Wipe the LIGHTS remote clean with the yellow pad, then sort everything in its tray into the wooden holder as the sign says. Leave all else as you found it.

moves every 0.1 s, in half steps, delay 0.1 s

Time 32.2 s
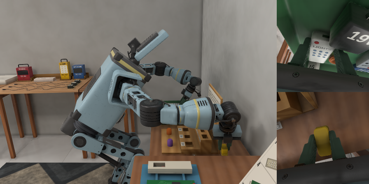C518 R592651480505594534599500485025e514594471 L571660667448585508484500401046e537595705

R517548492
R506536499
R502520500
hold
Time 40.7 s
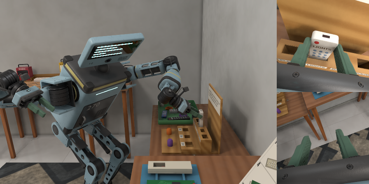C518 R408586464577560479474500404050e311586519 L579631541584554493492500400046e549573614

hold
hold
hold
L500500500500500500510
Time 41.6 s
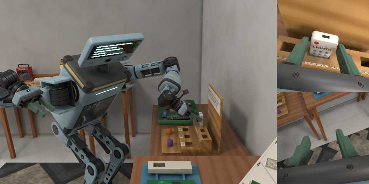C518 R408586465577560479474500404050e311586519 L578633541584554493492500400056e549573614

L486488500
L475478505
L466472512502502502523
L466478532507504511500
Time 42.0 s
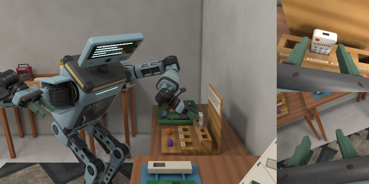C518 R408586464577560479474500404050e311586519 L573629543584554493491500400059e549571615

L471492553514506520500
L482510578519512528500
L492526598522518535500
L498536611523520539500e512524634
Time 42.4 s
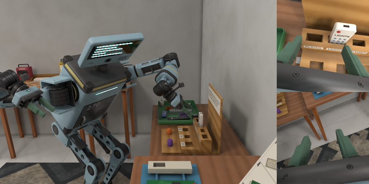C518 R408586464577560479474500403050e311586519 L569630559570571494481511402079e551569633

L500540617523522541500
L499540619521524543500
L498538619519526545500e475542634
L498538617517528544500e467548623
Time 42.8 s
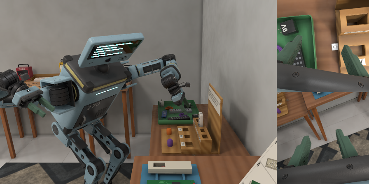C518 R408586464577560479474500403050e311586519 L569638585543590496459516410079e549577664

L499538619515528544500
L500534613511528542500
L499532607509528539500
L499528593508524533500
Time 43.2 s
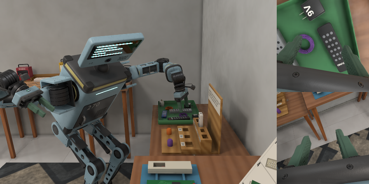C518 R408586465577560479474500403050e311586519 L569646610512599498437507423079e539585685

L499520570505518527500
L499510538502512514500
L499504512501504504500
hold
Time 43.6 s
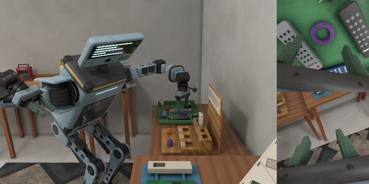C518 R408586465577560479474500404050e311586519 L568649620500600500430500429079e535588690

L500500500500500500500
hold
hold
L504518499
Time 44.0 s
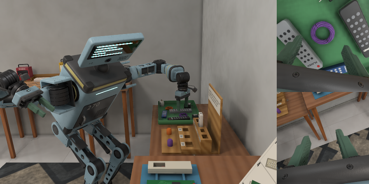C518 R408586465577560479474500404050e311586519 L568649620500600500430500429079e535588690

L506536497
L504544497
L502544498
L502538500
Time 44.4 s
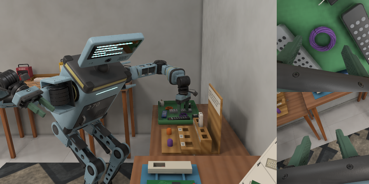C518 R408586465577560479474500404050e311586519 L569659620500600500430500429079e537589689

L502530500
L500516500
hold
hold
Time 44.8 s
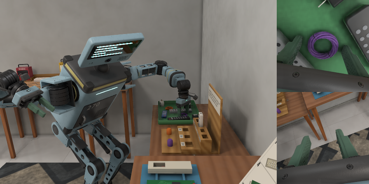C518 R408586465577560479474500404050e311586519 L569662620500600500430500429079e537589688

L500500500
L500500500500500500475
hold
L500502500
hold
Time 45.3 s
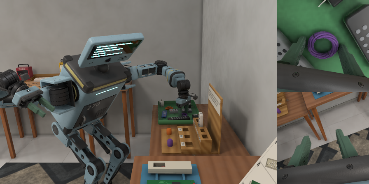C518 R408586465577560479474500404050e311586519 L569662620500600500430500429055e537589688

hold
hold
L500478500
L499454496
